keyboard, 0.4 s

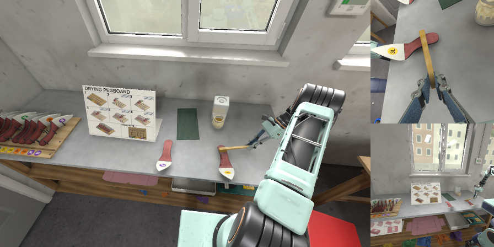R 358 713 459, -59 79 -18, -4 20 98, 13. Base. Head 6 49. Camera 761, 0 75 66, 100 0 0

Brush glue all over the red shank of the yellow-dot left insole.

> d12 f6 w32 k1 x4
